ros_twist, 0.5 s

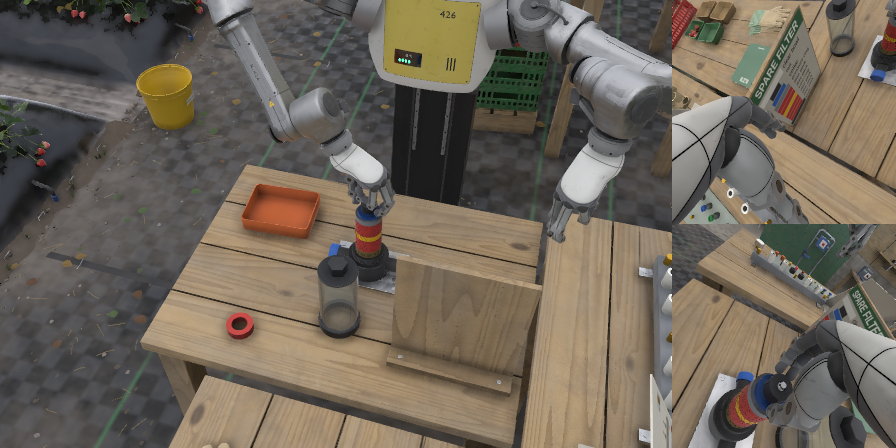R 550 -27 216, 0 0 -100, 26 97 0, 39, tips 14 23 134, 26 78 135, 6 78 136, -11 43 71. L 591 364 350, -33 21 -92, -80 44 40, 104, tips 9 10 133, 26 -112 135, 6 -113 135, -11 -43 72. Base. Camera 1483 216 1186, -65 -22 -73, -30 95 -2

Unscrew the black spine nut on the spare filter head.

right_twist: {linear: {x: 0.001, y: 0.001, z: 0.000}, angular: {x: 0.00, y: 0.00, z: 0.00}}
right_gripper: {position: 0.030}
right_thumb: {thumb_x: 0.003, thumb_y: 0.009, thumb_z: 0.002}
right_index: {index_x: 0.000, index_y: -0.010, index_z: 0.000}
right_middle: {middle_x: 0.000, middle_y: -0.012, middle_z: 0.000}
right_ring: {ring_x: 0.000, ring_y: 0.000, ring_z: 0.000}
left_twist: {linear: {x: 0.000, y: 0.000, z: 0.000}, angular: {x: 0.00, y: 0.00, z: 0.00}}
left_gripper: {position: 0.104}
left_thumb: {thumb_x: 0.000, thumb_y: 0.000, thumb_z: 0.000}
left_index: {index_x: 0.000, index_y: 0.000, index_z: 0.000}
left_middle: {middle_x: 0.000, middle_y: 0.000, middle_z: 0.000}
left_ring: {ring_x: 0.000, ring_y: 0.000, ring_z: 0.000}
cmd_vel: {linear: {x: 0.000, y: 0.000}, angular: {z: 0.000}}
